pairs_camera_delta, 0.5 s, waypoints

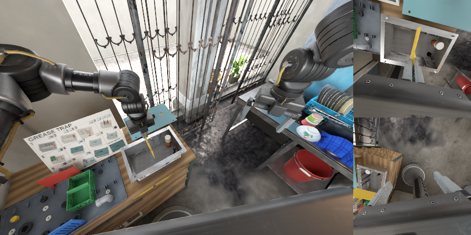R 301 18 438, 0 67 74, 89 34 -30, 110. L -157 88 603, 0 67 74, 86 -38 35, 3. Base. Camera 799, 0 -67 -74

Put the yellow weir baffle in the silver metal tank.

R: position x=+0 y=+0 z=+0 | L: position x=+40 y=+14 z=+40 rotation rx=+0.4 ry=+0.1 rz=-0.1 grip=-3 | base forward=+0 left=+0 turn_left=+0.0
